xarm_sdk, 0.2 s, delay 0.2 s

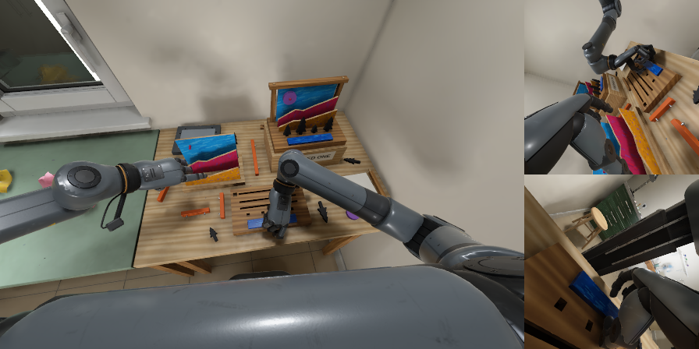R 318 -46 30, -1 40 -92, -100 5 3, 20, tips 17 21 108, 26 71 109, 6 44 71, -13 40 63. L 420 198 177, 51 -3 -86, -18 97 -15, 71, tips 17 13 122, 29 -105 124, 6 -44 75, -13 -40 67. Base. Head -4 57. Camera 119 -5 641, 54 -4 -84, -8 -100 0
right.set_servo_cartesian([318.2, -46.0, 30.1, 178.0, 23.4, -93.9])
right.set_gripper_position(176)
right.move_thumb(17.4, 21.3, 107.6)
right.move_index(26.2, 71.4, 108.9)
right.move_middle(5.6, 44.1, 71.3)
right.move_ring(-13.2, 40.2, 63.1)
left.set_servo_cartesian([419.7, 198.3, 176.9, -170.2, 29.5, -164.5])
left.set_gripper_position(626)
left.move_thumb(16.8, 13.0, 121.8)
left.move_index(29.0, -104.9, 123.5)
left.move_middle(5.6, -43.6, 74.9)
left.move_ring(-13.1, -40.5, 67.0)
base.move(0.0, 0.0, 0.0)
head.move(-4.3, 57.5)

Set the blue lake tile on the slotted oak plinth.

right.set_servo_cartesian([318.2, -46.2, 29.9, 178.0, 23.4, -93.9])
right.set_gripper_position(173)
right.move_thumb(17.8, 21.7, 107.6)
right.move_index(25.8, 71.6, 108.9)
right.move_middle(5.6, 44.1, 71.4)
right.move_ring(-13.3, 40.2, 63.2)
left.set_servo_cartesian([419.0, 199.3, 174.7, -169.8, 28.5, -162.9])
left.set_gripper_position(628)
left.move_thumb(16.8, 12.7, 122.0)
left.move_index(29.1, -105.0, 123.5)
left.move_middle(5.6, -43.6, 74.8)
left.move_ring(-12.9, -40.5, 66.8)
